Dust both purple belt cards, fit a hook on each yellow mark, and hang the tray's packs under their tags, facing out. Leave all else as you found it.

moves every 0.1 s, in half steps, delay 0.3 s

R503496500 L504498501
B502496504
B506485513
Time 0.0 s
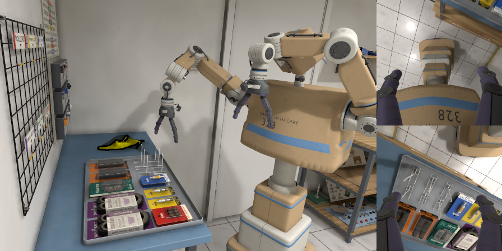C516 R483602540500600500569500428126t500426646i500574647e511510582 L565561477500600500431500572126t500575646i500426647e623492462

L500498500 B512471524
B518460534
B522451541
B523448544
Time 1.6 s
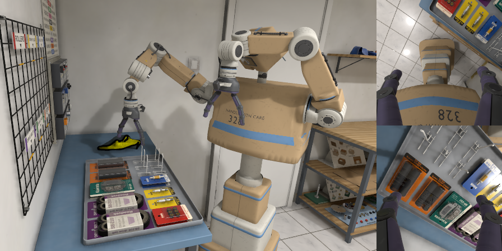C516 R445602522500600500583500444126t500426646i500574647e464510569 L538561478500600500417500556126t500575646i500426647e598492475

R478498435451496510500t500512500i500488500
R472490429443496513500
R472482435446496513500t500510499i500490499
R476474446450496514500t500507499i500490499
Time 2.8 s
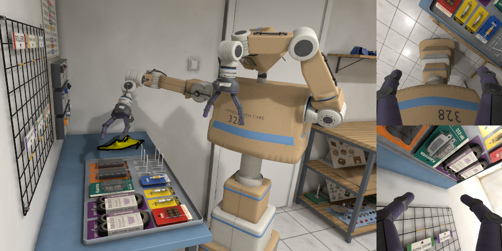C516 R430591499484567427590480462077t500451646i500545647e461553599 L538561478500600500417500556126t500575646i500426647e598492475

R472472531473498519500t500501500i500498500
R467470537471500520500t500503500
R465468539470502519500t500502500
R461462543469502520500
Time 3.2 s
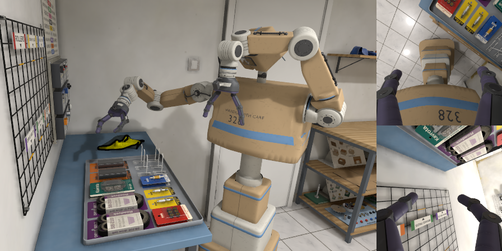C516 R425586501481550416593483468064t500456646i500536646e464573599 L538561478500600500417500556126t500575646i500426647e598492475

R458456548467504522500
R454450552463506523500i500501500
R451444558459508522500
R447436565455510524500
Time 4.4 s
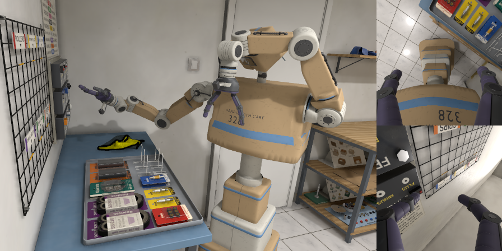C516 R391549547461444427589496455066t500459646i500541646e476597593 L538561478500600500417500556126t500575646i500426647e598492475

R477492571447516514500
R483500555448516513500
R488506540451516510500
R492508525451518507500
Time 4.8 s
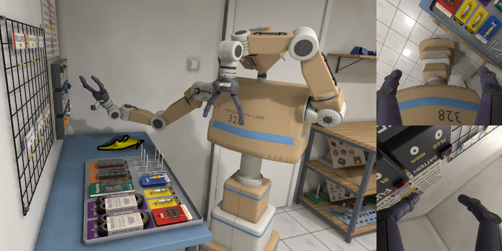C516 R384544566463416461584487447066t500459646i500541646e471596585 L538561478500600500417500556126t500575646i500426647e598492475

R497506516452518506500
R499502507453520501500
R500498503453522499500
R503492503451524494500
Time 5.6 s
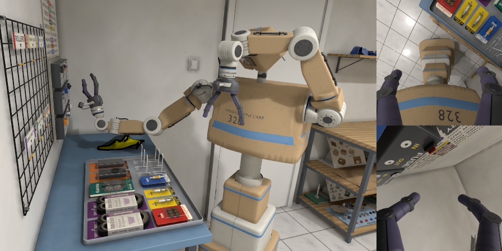C516 R380546575465413536566450444066t500459646i500541646e468595550 L538561478500600500417500556126t500575646i500426647e598492475

R501492517447526469500
R503492518448520468500
R504494522451516467500
R506496527454514464500
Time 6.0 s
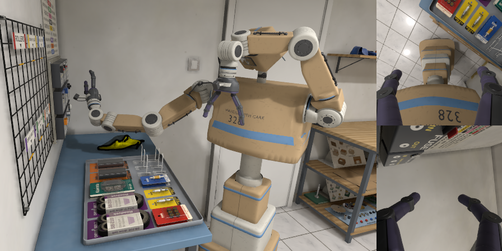C516 R380546579463441572543421457066t500459646i500541646e469582528 L538561478500600500417500556126t500575646i500426647e598492475

R506498529460510464500
R506500532463504467500e496410480
R508504539467502468500e497418492
R510510546468500469500
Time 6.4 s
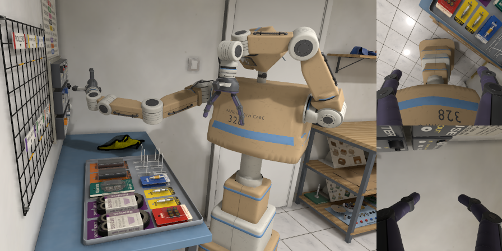C516 R380547585461477589517403483066t500459646i500541646e470564518 L538561478500600500417500556126t500575646i500426647e598492475

R510516552470498471500
R513524557471496472500
R518532558472496475500
R519540557473496476500
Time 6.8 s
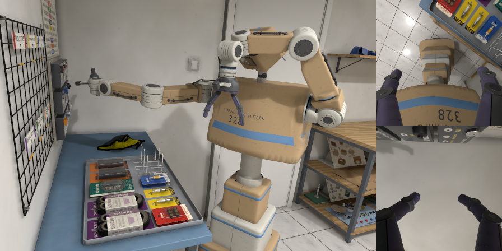C516 R381550594459508591494400506066t500459646i500541646e469548517 L538561478500600500417500556126t500575646i500426647e598492475

R520548558470496476500
R523554555469494475500
R527560551466494475500e480452549
R529566542463494475500e482454553
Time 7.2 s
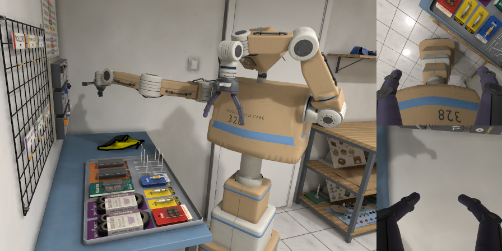C516 R383559605460530587478405523066t500459646i500541646e467541521 L538561478500600500417500556126t500575646i500426647e598492475

R535570533462492474500e481458561
R538570523462492474500e483460565
R539568513460494475500e484464569
R544566504456494474500
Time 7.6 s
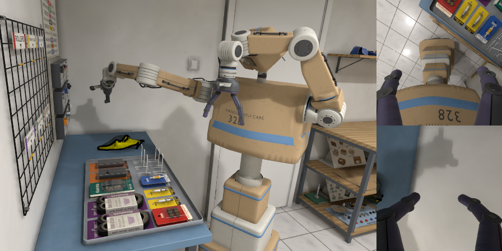C516 R389574615465558574460420544066t500459646i500541646e463531530 L538561478500600500417500556126t500575646i500426647e598492475

R547562496454494473500
R550554489456492474500
R549544484457492476500
R550536480457494476500
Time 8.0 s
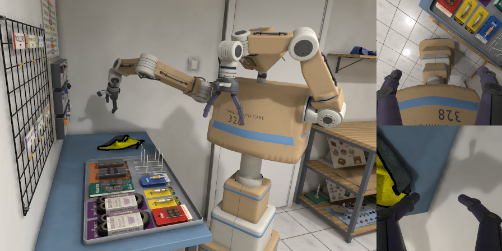C516 R397590616475583551444445562066t500459646i500541646e460523544 L538561478500600500417500556126t500575646i500426647e598492475

R550530480458494478500
R550522480459494480500
R544514480463496481500
R530506487477498487500
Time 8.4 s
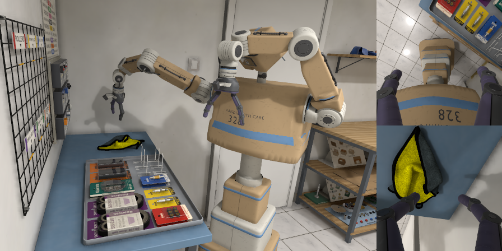C516 R409601611491598517433481572066t500459646i500541646e459518565 L538561478500600500417500556126t500575646i500426647e598492475

hold
hold
hold
hold
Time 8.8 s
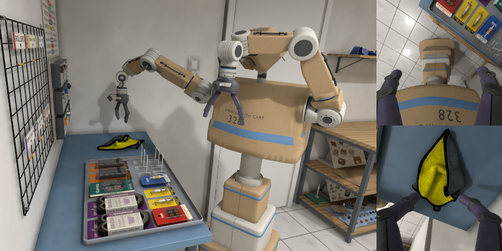C516 R415604607500600500430500572066t500459646i500541646e460518575 L538561478500600500417500556126t500575646i500426647e598492475

hold
R506496502
R506494502
hold
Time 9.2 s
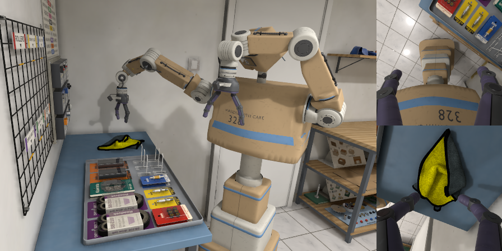C516 R415604607500600500430500572066t500459646i500541646e460518575 L538561478500600500417500556126t500575646i500426647e598492475

hold
hold
R504508501
R504522501
R503544500
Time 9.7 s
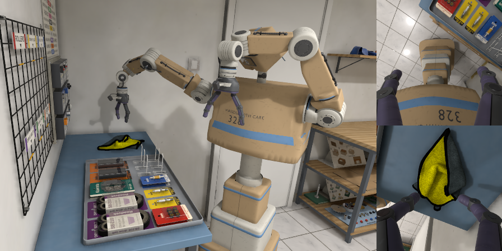C516 R415603608500600500430500572066t500459646i500541646e461517575 L538561478500600500417500556126t500575646i500426647e598492475

R501564499
R503582500
R503592500
R503584500e485552511
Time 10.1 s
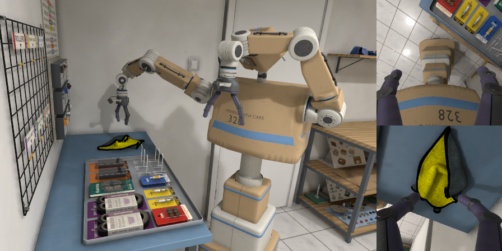C516 R415611608500600500431500572066t500459646i500541646e458523575 L538561478500600500417500556126t500575646i500426647e598492475

R503572500e490546515
R503556500
R504540501
R503524500
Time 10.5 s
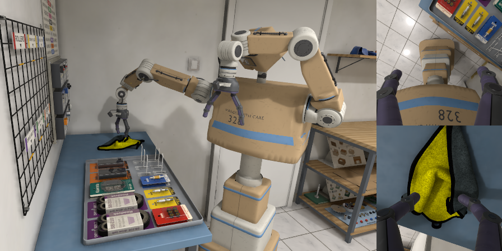C516 R415630607501600500430501572066t500459646i500541646e455534577 L538561478500600500417500556126t500575646i500426647e598492475

R503510500
hold
hold
hold
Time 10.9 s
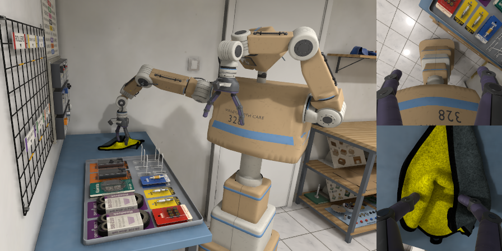C516 R415639608500600500431500572066t500459646i500541646e454538578 L538561478500600500417500556126t500575646i500426647e598492474

hold
hold
R503496497
hold
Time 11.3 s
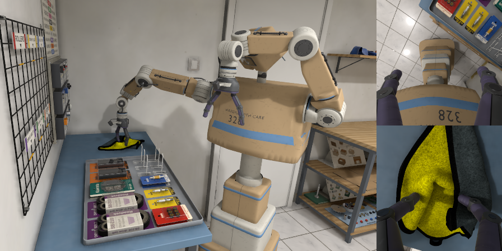C516 R415639608500600500431500572066t500459646i500541646e454538578 L538561478500600500417500556126t500575646i500426647e598492475

hold
hold
Rt500499500
hold
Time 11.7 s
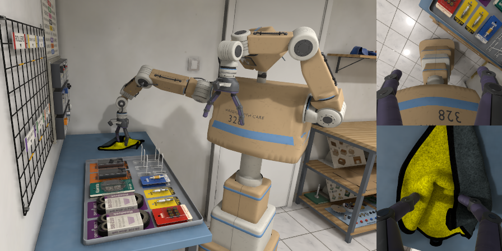C516 R415639607500600500431500572066t500459646i500541646e454538577 L538561478500600500417500556126t500575646i500426647e598492475

R503500500
R503504500
R503508500
R504508501
R504510501
R503496500
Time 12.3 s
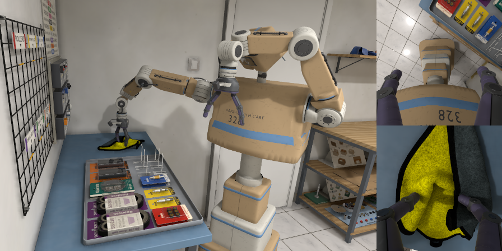C516 R415640607500600500430500572066t500458646i500541646e454539578 L538561478500600500417500556126t500575646i500426647e598492475

Rt500499501
hold
hold
hold
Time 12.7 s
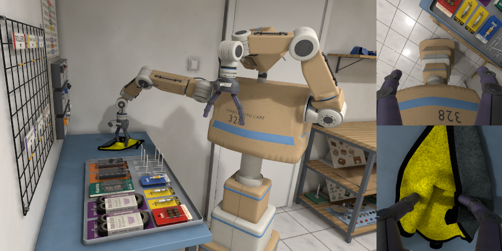C516 R415640607500600500430500572066t500459646i500541646e454540578 L538561478500600500417500556126t500575646i500426647e598492475

hold
Ri500500501
Rt500504500i500495500
Rt500505500
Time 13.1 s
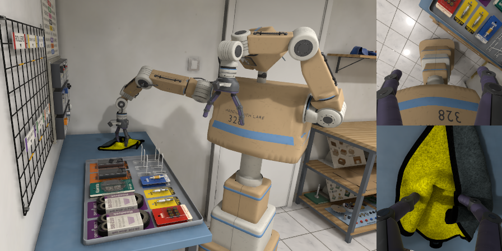C516 R415640607500600500430500572066t500458646i500541646e454539578 L538561478500600500417500556126t500575646i500426647e598492475

Ri500495500
Rt500505500i500495500
Rt500505500i500495500
Rt500505500i500495500
Rt500505500i500495500
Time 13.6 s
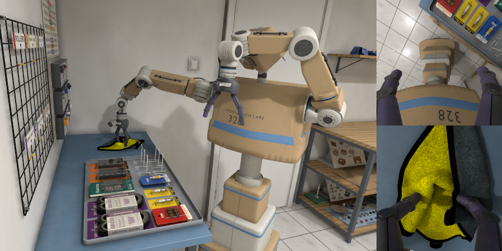C516 R415640607500600500430500572059t500462646i500537647e454539578 L538561478500600500417500556126t500575646i500426647e598492475

Rt500505500i500495500
Rt500505500i500495500
Rt500505500i500495500
Rt500505500i500495500
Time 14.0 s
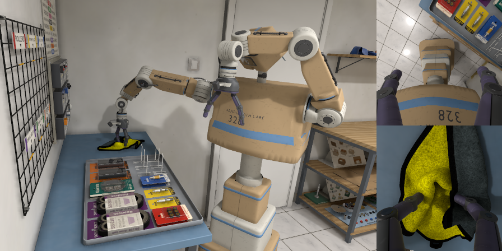C516 R415640607500600500430500572050t500466646i500533647e454539578 L538561478500600500417500556126t500575646i500426647e598492475

Rt500506500i500495500
Rt500506500i500495500
Rt500506500i500495500
Rt500506500i500495500
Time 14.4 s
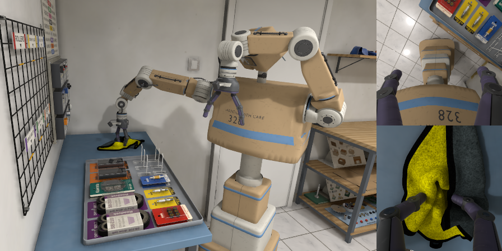C516 R415640607500600500430500572042t500470646i500528647e454539578 L538561478500600500417500556126t500575646i500426647e598492475

Rt500506500i500495500
Rt500506500i500494500
Rt500506500i500494500
Rt500506500i500494500
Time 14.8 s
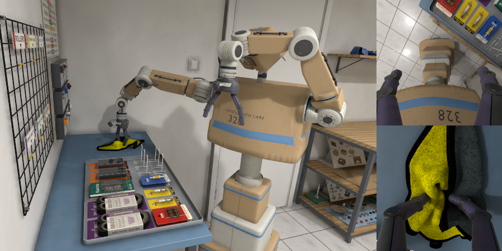C516 R415640607500600500430500572029t500477646i500523647e454539578 L538561478500600500417500556126t500575646i500426647e598492475

Rt500506500i500494500
Rt500506500i500494500
Rt500506499i500493499
Rt500502499i500492499
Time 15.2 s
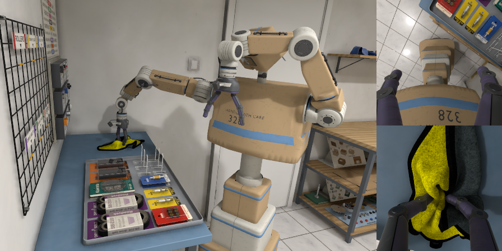C516 R415640607500600500430500572018t500484647i500518647e454539578 L538561478500600500417500556126t500575646i500426647e598492475

Ri500492499
Rt500506498i500492497
Rt500517493i500478489
Rt500526487i500466479
Rt500528485i500463476
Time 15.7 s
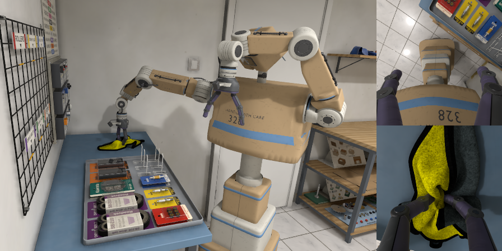C516 R414640607500600500430500572010t500486646i500513647e454539578 L538561478500600500417500556126t500575646i500426647e598492475

hold
Rt500526485i500464477
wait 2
R504490501
R504478501
R504458501
R504440498
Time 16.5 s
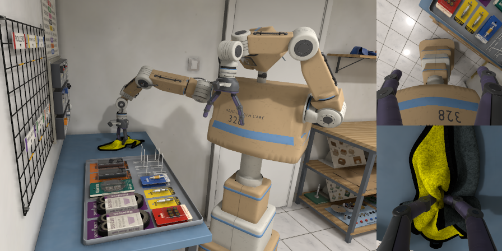C516 R415640607500600500430500572005t500489646i500511646e454539578 L538561478500600500417500556126t500575646i500426647e598492475

R505420497500504506500
R507406495502510510500
R508396494502516513500
R511392494501520517500e529424464
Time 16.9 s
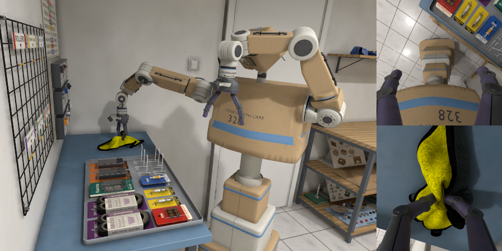C516 R415630607499600500431499572005t500489646i500511646e454534576 L538561478500600500417500556126t500575646i500426647e598492475

R512390492501524520500e537422461
R512384492503526521500e544424456
R512388489503526521500e545434455
R515394484501528520500e550440453
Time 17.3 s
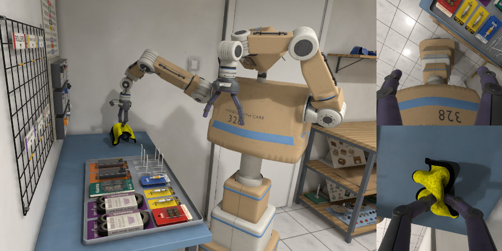C516 R416605605485599503443489582005t500490645i500511646e461514565 L538561478501600500417500556126t500575646i500426647e598492475

R522412472498532517500e551450449
R532430458495536512500e551460446
R542454441488540505500
R551474422482544500500
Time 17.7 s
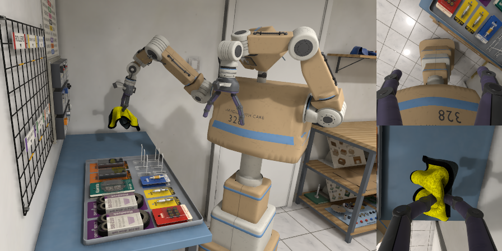C516 R418584601471595509464481592005t500490645i500511646e472501554 L538561478501600500417500556126t500575646i500426647e598492475

R559488413479546497500
R561494410477548496500
R555498420480542496500
R546498434483536495500e545490468
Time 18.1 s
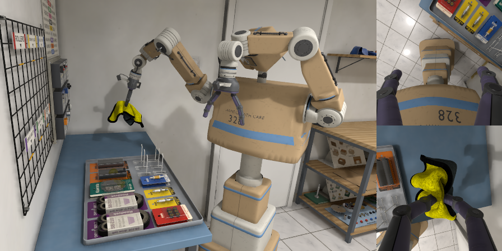C516 R428577586471596507496491600005t500490645i500511646e484495540 L538561478501600500417500556126t500575646i500426647e598492475

R533498454487524497500
R522498472491516498500
R512498487
hold
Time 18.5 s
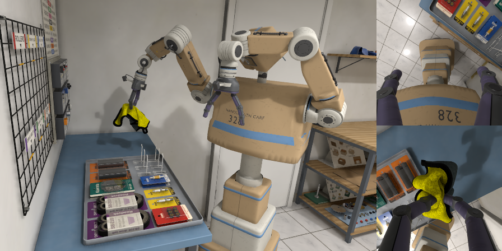C516 R437577572474597503520503598004t500490645i500511646e492493533 L538561478500600500417500556126t500575646i500426647e598492475

R503496500499500499500
hold
hold
hold
